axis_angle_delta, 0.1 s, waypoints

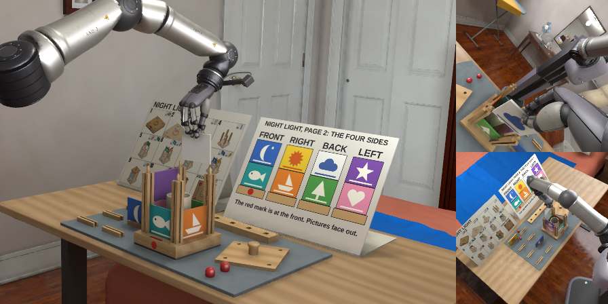R 439 -380 270, -1 0 -100, -90 43 0, 0, tips 13 32 105, 20 44 106, 6 45 105, -8 35 48. Base. Camera -966 -888 526, 94 29 -20, 30 -95 4

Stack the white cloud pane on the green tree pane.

position: 0.2 0.7 -1.8; rotation: -0.72 0.48 -0.50 10.0; thumb: 0.2 0.9 -0.3; index: -0.2 -0.5 -0.2; middle: -0.1 -0.3 -0.1; ring: 0.0 -0.1 0.1
base: 0.0 0.0 0.0
